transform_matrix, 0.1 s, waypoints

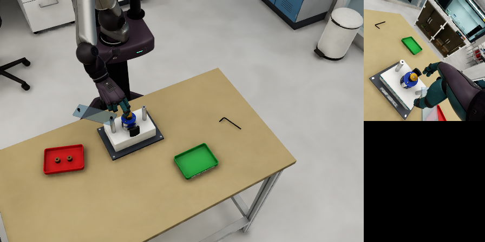R 496 -129 182, -1 0 -100, 93 37 -1, 74, tips 15 2 125, 24 91 125, 7 91 125, -10 41 66, -22 40 59. Base. Camera 1347 -325 1255, -52 29 -80, 43 90 5
matrix: -0.367 0.930 -0.013 0.496 0.930 0.367 -0.003 -0.129 0.002 -0.013 -1.000 0.182; gripper: 0.074; thumb: 0.015 0.002 0.125; index: 0.024 0.091 0.125; middle: 0.007 0.091 0.125; ring: -0.010 0.041 0.066; little: -0.022 0.040 0.059
base: 0.000 0.000 0.000

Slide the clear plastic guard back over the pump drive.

matrix: -0.904 0.428 -0.011 0.477 0.428 0.904 -0.002 -0.171 0.009 -0.006 -1.000 0.184; middle: 0.007 0.092 0.125; ring: -0.010 0.041 0.065; little: -0.021 0.040 0.058
base: 0.000 0.000 0.001
